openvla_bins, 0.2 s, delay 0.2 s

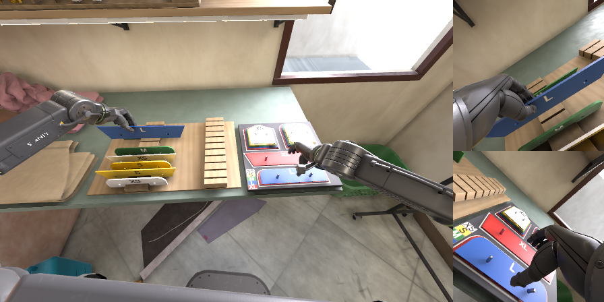R 228 36 590, -5 55 84, -9 -84 54, 71, tips 13 -2 105, 18 81 105, 3 81 105, -11 81 102, -23 82 89. L -341 -82 642, 21 61 77, 5 78 -63, 0, tips 13 -33 104, 20 -44 105, 4 -44 105, -8 -33 49, -18 -33 44. Base. Head 4 51. Camera 582, 0 -63 -78

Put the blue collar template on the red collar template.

121 120 126 150 131 119 227 128 128 128 128 128 128 128 128 128 128 128 128 128 128 128 164 122 125 123 139 123 0 128 128 128 128 128 128 128 128 128 128 128 128 128 128 128 128 128 128 128 128
